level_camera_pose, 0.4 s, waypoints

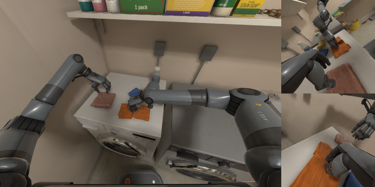R -42 545 370, -1 100 0, -99 -1 13, 0, tips 18 43 120, 25 59 124, 6 59 124, -13 56 121. L -262 449 462, 0 100 -1, -100 0 -3, 46, tips 16 -15 124, 26 -78 125, 6 -78 125, -15 -78 120. Base. Head 0 46. Camera 1416, 0 72 70, 100 0 0
R490636342499600500401499513000t500500500i500500500m500500500r500500500 L435612366500600499400500497046t500500500i500500500m500500500r500500500 B500500500 E500500

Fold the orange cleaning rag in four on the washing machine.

R489631342499600500401499513000t501510497i499490497m500497498r500499500
